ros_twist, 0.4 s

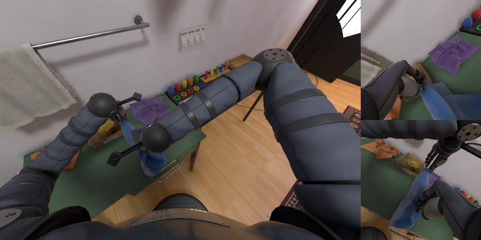R 333 151 1012, -6 10 -99, 79 61 1, 0, tips 14 35 124, 21 50 126, 4 47 125, -13 47 122, -28 49 109. L 485 269 1012, 3 2 -100, -87 -48 -4, 0, tips 15 -40 125, 22 -52 126, 8 -52 127, -12 -47 122, -27 -49 109. Base. Head 0 52. Camera 125 1 1457, 62 0 -79, 0 -100 0

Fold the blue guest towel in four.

right_twist: {linear: {x: -0.038, y: 0.049, z: -0.008}, angular: {x: 0.03, y: 0.02, z: 0.00}}
right_gripper: {position: 0.000}
right_thumb: {thumb_x: 0.000, thumb_y: 0.000, thumb_z: 0.000}
right_index: {index_x: 0.000, index_y: 0.000, index_z: 0.000}
right_middle: {middle_x: 0.000, middle_y: 0.000, middle_z: 0.000}
right_ring: {ring_x: 0.000, ring_y: 0.000, ring_z: 0.000}
right_little: {little_x: 0.000, little_y: 0.000, little_z: 0.000}
left_twist: {linear: {x: -0.037, y: 0.050, z: -0.009}, angular: {x: -0.01, y: -0.01, z: -0.04}}
left_gripper: {position: 0.000}
left_thumb: {thumb_x: 0.000, thumb_y: 0.000, thumb_z: 0.000}
left_index: {index_x: 0.000, index_y: 0.000, index_z: 0.000}
left_middle: {middle_x: 0.000, middle_y: 0.000, middle_z: 0.000}
left_ring: {ring_x: 0.000, ring_y: 0.000, ring_z: 0.000}
left_little: {little_x: 0.000, little_y: 0.000, little_z: 0.000}
cmd_vel: {linear: {x: 0.000, y: 0.000}, angular: {z: 0.000}}
head: {pan: 0.00, tilt: 0.00}
